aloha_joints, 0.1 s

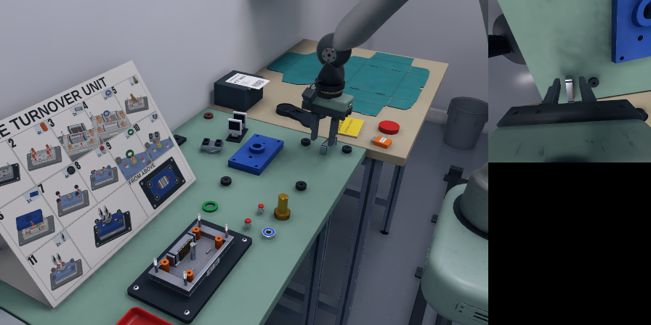R joints 47 29 32 121 -25 37 -81, 444 -145 912, 0 1 -100, 99 -11 0, 36. Torso joints 536. Base. Camera 157 808 1467, 39 -74 -54, -88 -48 1
[0.819, 0.508, 0.561, 2.108, -0.438, 0.642, -1.414, 0.33, 0.536, 0.000, 0.000, 0.000]

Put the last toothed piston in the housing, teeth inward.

[0.861, 0.517, 0.561, 2.099, -0.452, 0.644, -1.447, 0.33, 0.536, 0.000, 0.000, 0.000]
